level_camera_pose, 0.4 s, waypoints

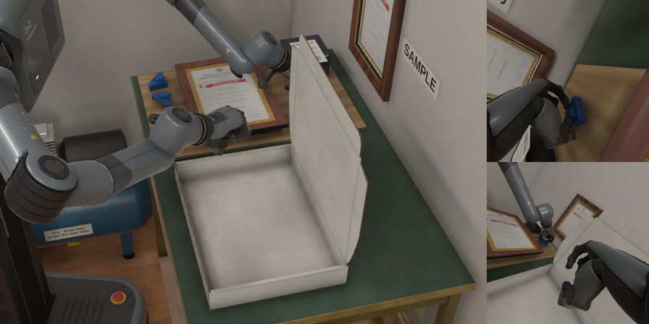R -22 1047 1244, 28 92 26, 67 -38 64, 14, tips 18 25 107, 26 67 109, 6 44 74, -13 41 67. L 176 1195 1610, 13 94 32, -99 10 11, 6, tips 17 -30 107, 25 -61 109, 6 -44 70, -13 -40 62. Camera 2077, 0 67 75, 100 0 0
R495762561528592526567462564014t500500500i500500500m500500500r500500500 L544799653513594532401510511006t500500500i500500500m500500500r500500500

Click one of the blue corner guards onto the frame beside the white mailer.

R495762561528592526567462564015i500499500m500500501 L535788656509595529402503522000t501492497i499509496m500500496r500500496
